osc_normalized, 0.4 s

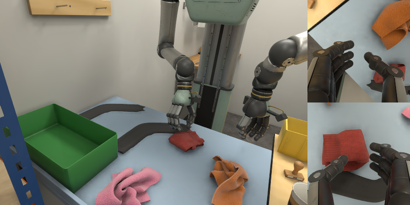R 378 33 90, 31 22 -93, 87 -46 18, 43, tips 0 -31 145, 23 30 146, 0 30 146, -23 30 146. L 322 268 119, 1 0 -100, 82 -57 1, 20, tips 0 20 145, 23 -18 147, 0 -18 146, -23 -18 147. Base. Camera 995 271 506, -76 -47 -44, -55 83 5

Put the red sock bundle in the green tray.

[-0.055, 0.057, -0.035, -0.082, 0.055, -0.058, 0.31, 0.000, 0.000, 0.000, 0.000, 0.000, 0.000, 0.000, 0.000, 0.000, 0.000, 0.000, 0.000, 0.000, 0.000, 0.000, 0.000, 0.000, 0.000, 0.68, 0.000, 0.000, 0.000, 0.000, 0.000, 0.000, 0.000, 0.000, 0.000, 0.000, 0.000, 0.000, 0.000, 0.000, 0.000]
